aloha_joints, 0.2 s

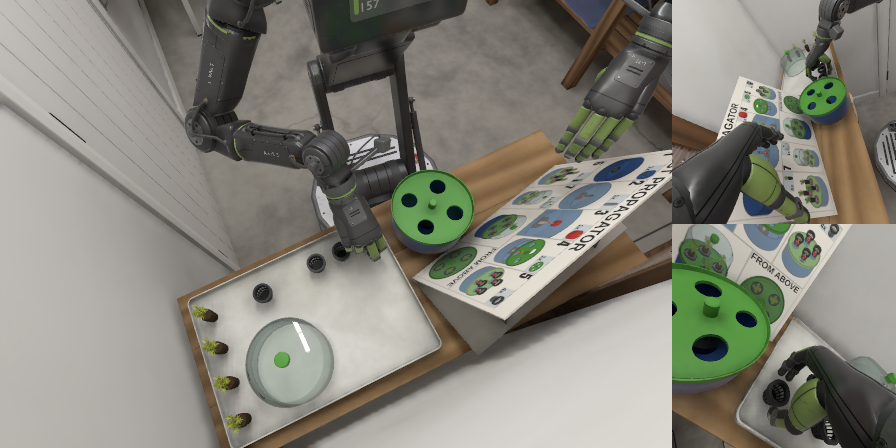R joints 9 35 -34 127 15 -79 36, 392 -148 49, 0 1 -100, 98 21 0, 47, tips 15 16 124, 24 78 126, 6 78 125, -10 40 66, -21 39 59. L joints 28 78 -24 130 90 -63 -9, 363 249 218, 1 1 -100, -60 80 0, 96, tips 15 12 123, 21 -106 124, 4 -106 125, -13 -107 122, -28 -104 102. Torso joints 463. Base. Camera 654 -213 811, -38 2 -93, 27 96 -9
[0.484, 1.367, -0.420, 2.271, 1.564, -1.100, -0.160, 1.00, 0.015, 0.012, 0.123, 0.021, -0.106, 0.124, 0.004, -0.106, 0.125, -0.013, -0.107, 0.122, -0.028, -0.104, 0.102, 0.159, 0.610, -0.598, 2.213, 0.256, -1.380, 0.620, 0.48, 0.015, 0.016, 0.124, 0.024, 0.078, 0.126, 0.006, 0.078, 0.125, -0.010, 0.040, 0.066, -0.021, 0.039, 0.059, 0.463, 0.000, 0.000, 0.000]

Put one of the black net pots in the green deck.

[0.484, 1.367, -0.420, 2.271, 1.564, -1.100, -0.160, 1.00, 0.015, 0.012, 0.123, 0.021, -0.106, 0.124, 0.004, -0.106, 0.125, -0.013, -0.107, 0.122, -0.028, -0.104, 0.102, 0.158, 0.610, -0.598, 2.212, 0.255, -1.379, 0.620, 0.42, 0.015, 0.021, 0.124, 0.024, 0.073, 0.126, 0.006, 0.073, 0.125, -0.010, 0.040, 0.066, -0.022, 0.039, 0.059, 0.463, 0.000, 0.000, 0.000]
